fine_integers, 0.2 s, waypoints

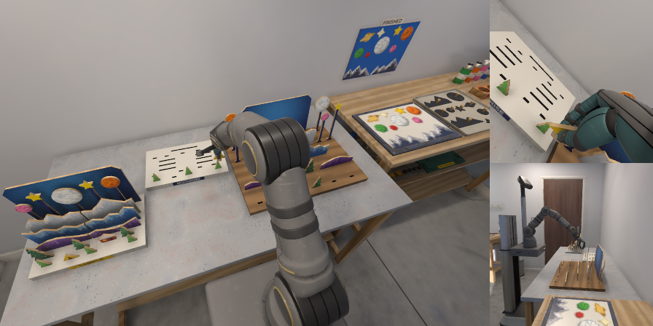R 591 54 147, 0 0 -100, 100 -5 0, 2, tips 13 31 104, 18 45 106, 3 46 105. Base. Head -18 49. Camera 14 135 760, 62 -20 -75, -31 -95 0
59081,5352,14675,-22721,-21635,-42,201,1280,3093,10450,1840,4518,10562,342,4589,10522,0,0,0,-3139,8549

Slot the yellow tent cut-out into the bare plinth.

60389,11723,14136,-22715,-21672,-75,0,1369,3910,10242,1779,3981,10366,360,4286,10393,-1,-2,1,-3139,8539
